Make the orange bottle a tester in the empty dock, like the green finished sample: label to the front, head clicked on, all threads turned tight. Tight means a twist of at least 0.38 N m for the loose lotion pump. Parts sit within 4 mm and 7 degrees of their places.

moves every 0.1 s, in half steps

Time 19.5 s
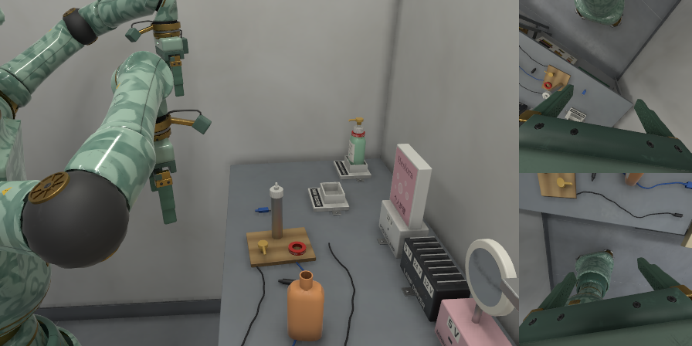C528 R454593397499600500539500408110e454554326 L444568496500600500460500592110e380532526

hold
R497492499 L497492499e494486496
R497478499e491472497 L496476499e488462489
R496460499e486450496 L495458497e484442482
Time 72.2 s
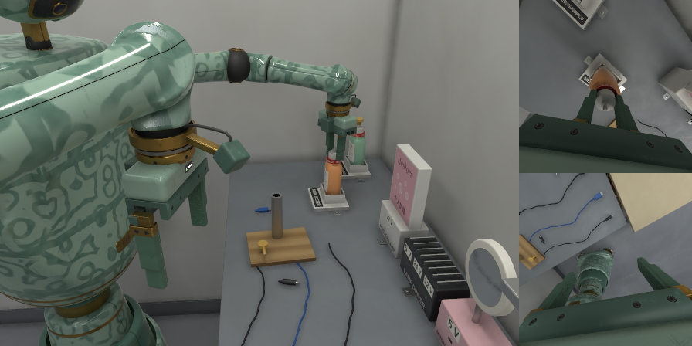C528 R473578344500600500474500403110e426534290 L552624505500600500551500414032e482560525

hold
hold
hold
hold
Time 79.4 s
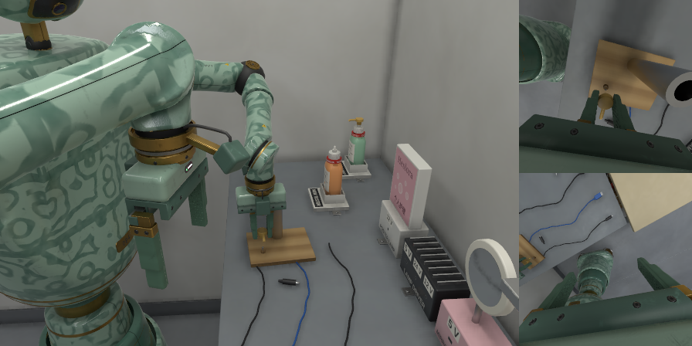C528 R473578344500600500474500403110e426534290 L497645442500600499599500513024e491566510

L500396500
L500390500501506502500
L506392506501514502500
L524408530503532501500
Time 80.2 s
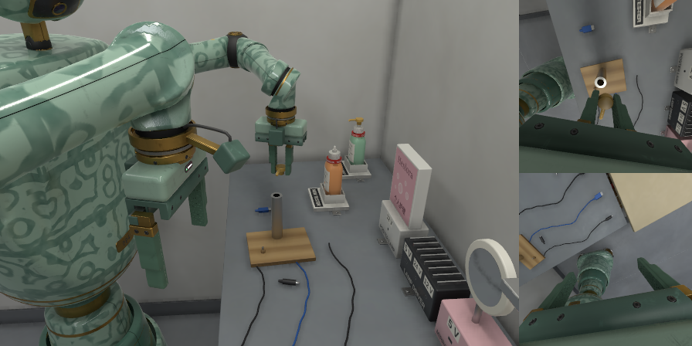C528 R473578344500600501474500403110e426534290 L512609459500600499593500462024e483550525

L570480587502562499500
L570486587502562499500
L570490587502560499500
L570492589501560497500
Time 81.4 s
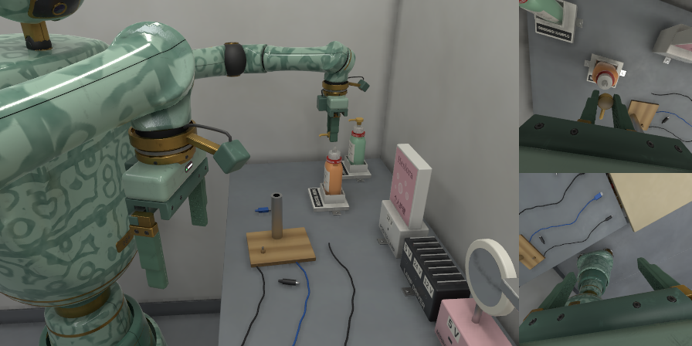C528 R473578344500600500474500403110e426534290 L549609505500600500505500400024e480557528

L506508506502506499500
hold
L500502500
hold
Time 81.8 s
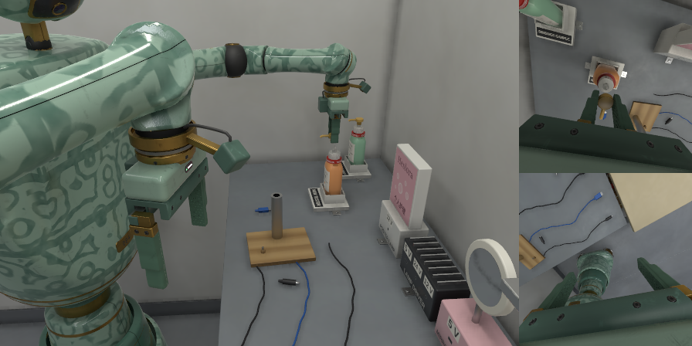C528 R473578344500600500474500403110e426534290 L550610505500600500504500400024e481557527

hold
hold
L500500500500502500500
L504502501
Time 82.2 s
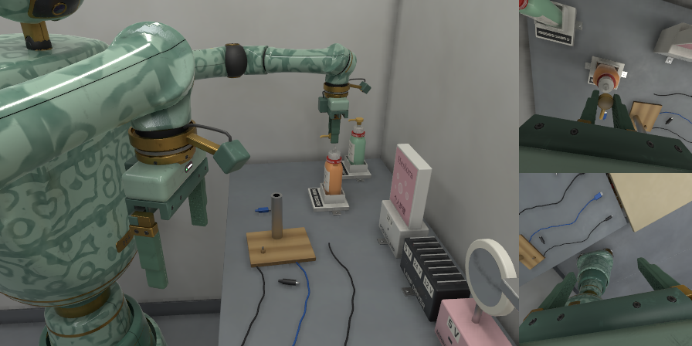C528 R473578344500600500474500403110e426534290 L550611505500600500503500400024e481557527

L507506502
L509506501
L506506500
L503508501
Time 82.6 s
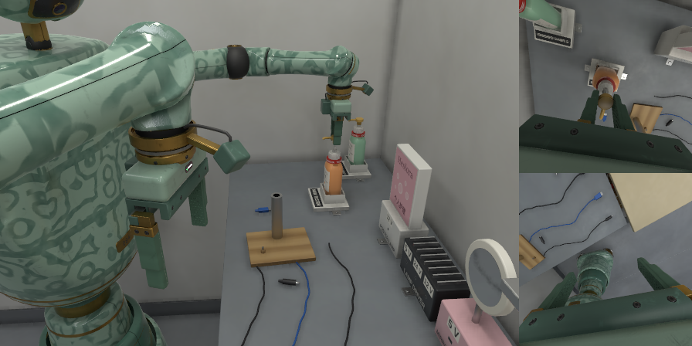C528 R473578344500600500474500403110e426534290 L552612505500600500503500400024e482558526

L498510501
L498510501
L498510501
L500510500
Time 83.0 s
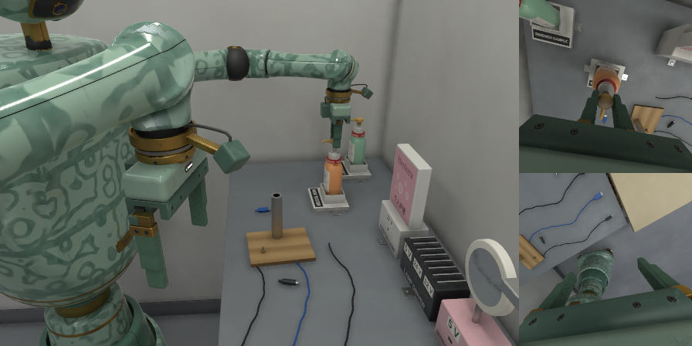C528 R473578344500600500474500403110e426534290 L552615505500600500503500400024e482559526

L500510500e500496500
L500512500
L500514500
L500516500
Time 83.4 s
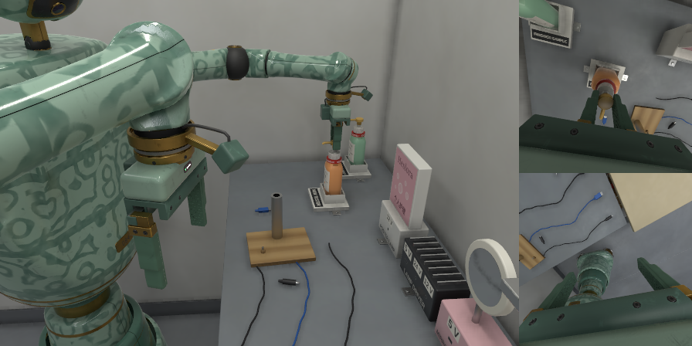C528 R473578344500600501474500403110e426534290 L552616505500600500503500400024e482559526

L498518501
L498522501
L500520500
hold
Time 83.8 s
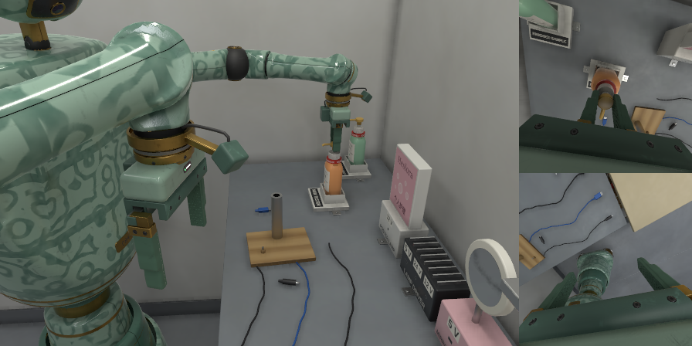C528 R473578344500600501474500403110e426534290 L552617505501600500503500400024e482559526

hold
hold
L500508500
L500500500
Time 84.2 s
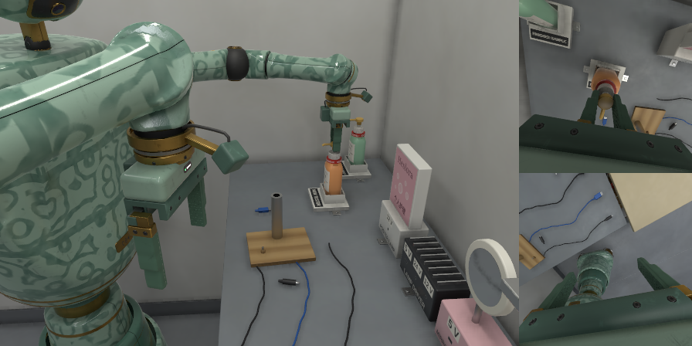C528 R473578344500600501474500403110e426534290 L552617505500600500503500400024e482559526

L500498500
L497496499
L497494499
hold
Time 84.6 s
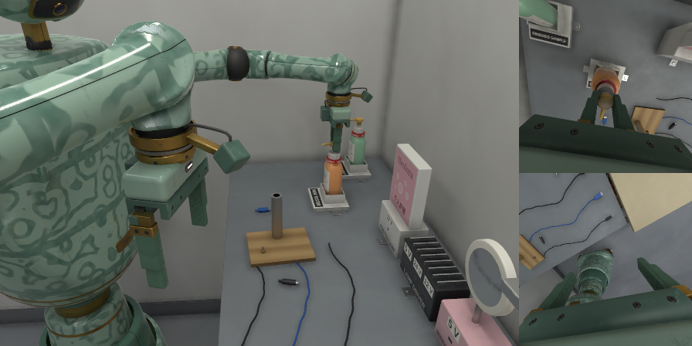C528 R473578344500600500474500403110e426534290 L552617505500600500503500400024e482559526

hold
hold
L498498501
hold
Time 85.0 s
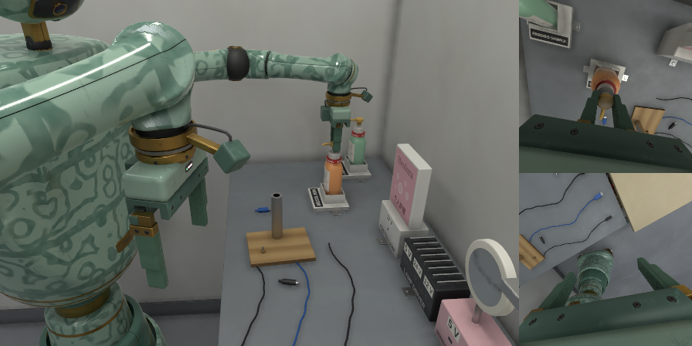C528 R473578344500600500474500403110e426534290 L552617505500600500503500400024e482559526

hold
L500498500498500501532
hold
hold
